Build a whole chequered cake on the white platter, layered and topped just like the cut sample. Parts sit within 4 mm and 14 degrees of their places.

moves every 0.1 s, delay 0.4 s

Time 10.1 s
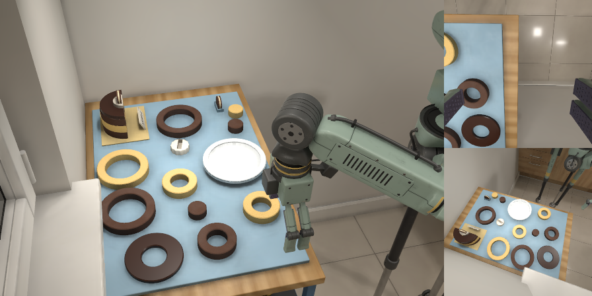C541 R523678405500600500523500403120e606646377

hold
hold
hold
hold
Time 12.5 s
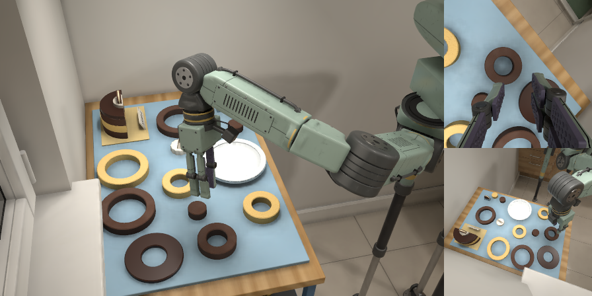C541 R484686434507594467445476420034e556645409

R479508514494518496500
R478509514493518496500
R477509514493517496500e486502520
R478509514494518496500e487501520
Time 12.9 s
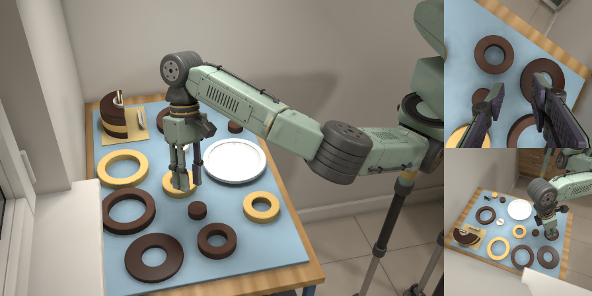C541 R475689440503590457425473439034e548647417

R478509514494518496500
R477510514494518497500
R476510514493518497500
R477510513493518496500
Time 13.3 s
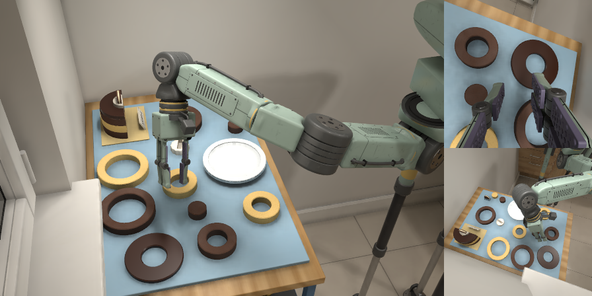C541 R466693446497586449411474463034e541648425

R477511513494517496500
R476512513494518496500
R476512512494518497500
R475512512494518497500e493505515
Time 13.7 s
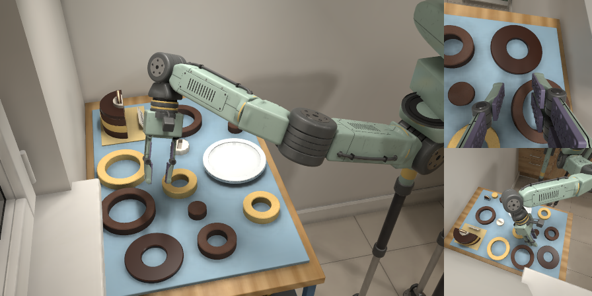C541 R456697452488581443403478489034e536651433

R475514511494518496500
R474514510493518496500
R473516509494517496500
R472516508494517496500
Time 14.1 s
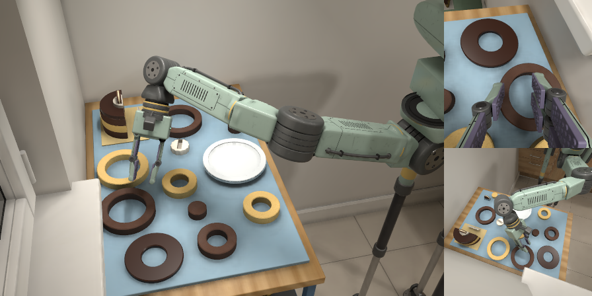C541 R446702457478577440403484516034e532654440

R471518506494517497500
R474516503495515498500
R480514501496512498500
R487509500497508499500
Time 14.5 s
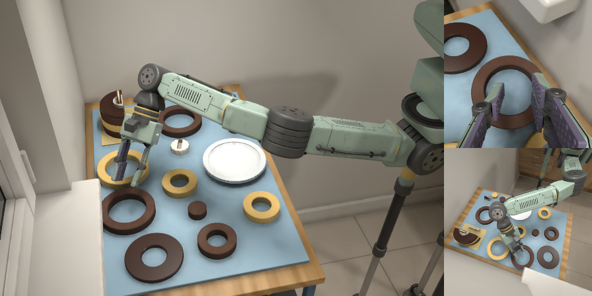C541 R433709461467573440410495544034e528660446

R493505500
R497501500500501500500
hold
hold
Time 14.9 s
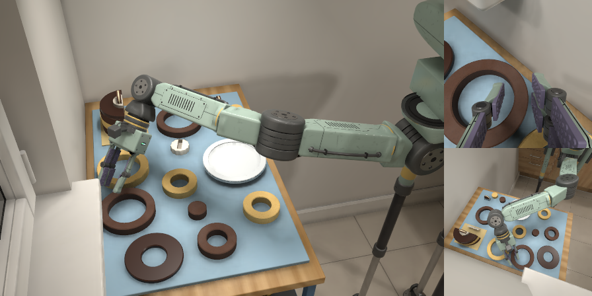C541 R425714461460571442417500556034e526664449

R501505499
R501511498e500501498
R500516499
R500517500
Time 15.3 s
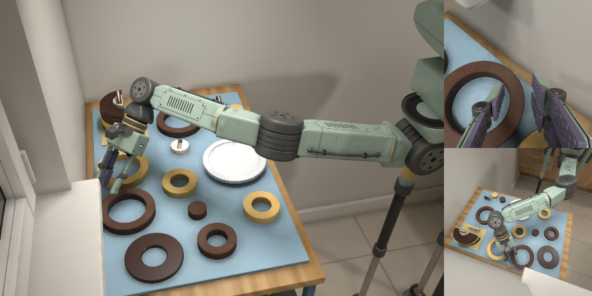C541 R425714461460571442418500557034e526665449

R500516500
R500512500500500500484
R500506500
R500503500
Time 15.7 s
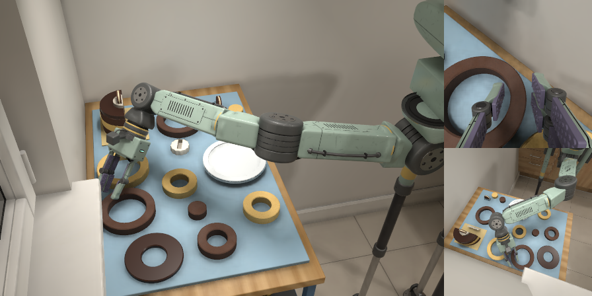C541 R425720461460571442418500557034e525667449

hold
hold
R503492502500502500500
R509483505500504500495
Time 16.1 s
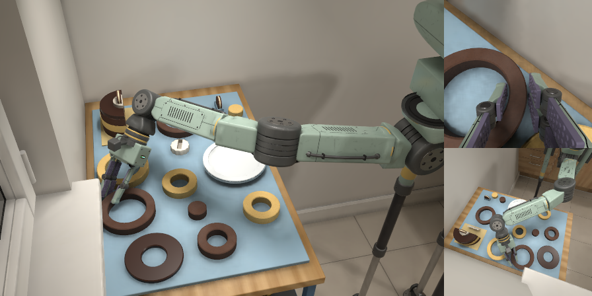C541 R425723461460571442418500557022e525668449

R522476513500508500500e510474481
R534477521500510499500e515470476
R542482526500512499500e515479472
R545487528500513499500e514489471
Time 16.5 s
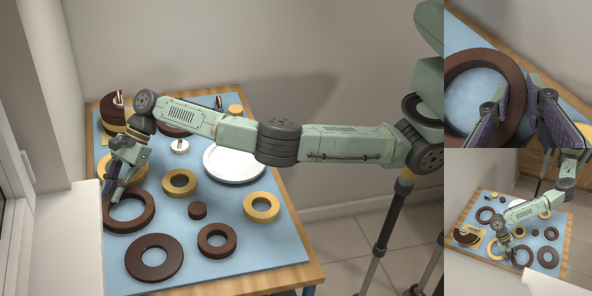C541 R426720462458571443420499559021e526666446

R547491529500515499500e512498472
R546492529500515499500e510502476
R547495530500515499500
R547496530500516499500
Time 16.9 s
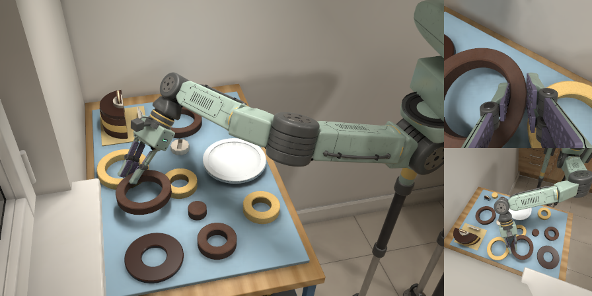C541 R442713472448571452431499572020e533657434

R546498529500516499500
R547499530500516499500e504508488
R548500531500516499500e501510492
R547502530500515500500
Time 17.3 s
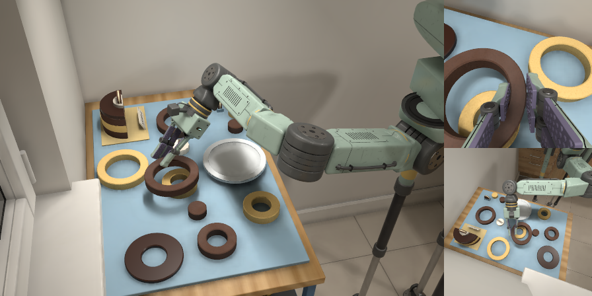C541 R462710485439571464449500586020e537656426

R547503530500514500500
R547506530500514499500
R544508529500513499500
R539509525500511499500
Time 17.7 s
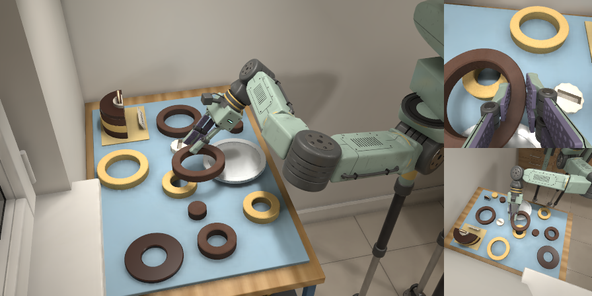C541 R483710499432570481472500596019e539658422

R529508519500508499500
R518507512500505499500
R509504506
hold
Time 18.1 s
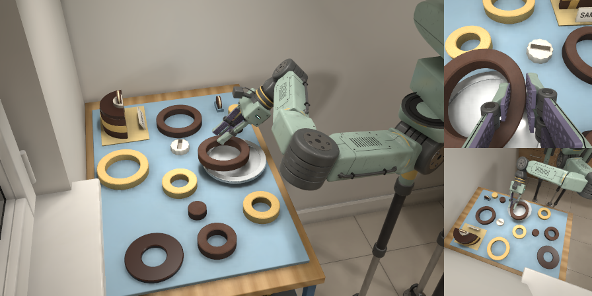C541 R501713510430571493489500599019e537658425

hold
hold
R499503500
R498506499
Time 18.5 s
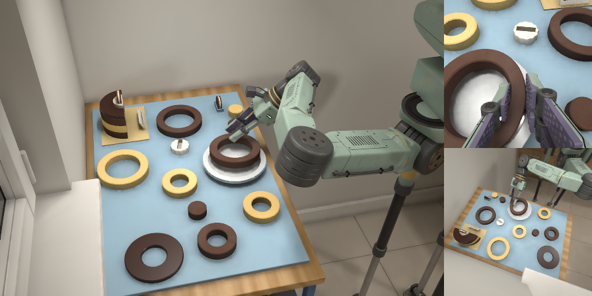C541 R504715512430571495492500600019e536659427

R499507499
R500506500
R500504500e500498502
R500502500500500501511
R500501500
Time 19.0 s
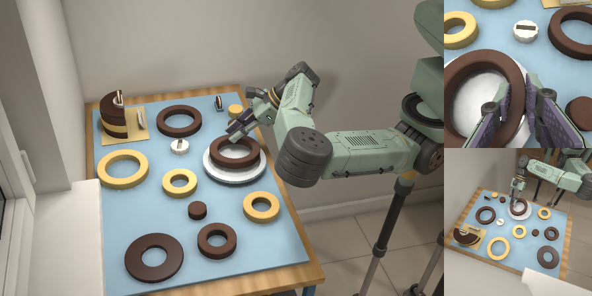C541 R504716512430571495492500600018e535660426

hold
hold
hold
hold
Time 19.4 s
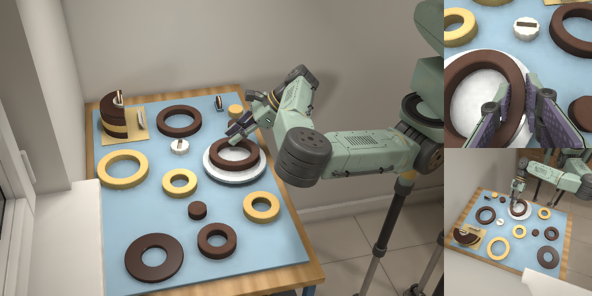C541 R504718512429571495492500600022e535660427

R500490500
R498481498
R489474489500500499500
R479476479500499498500
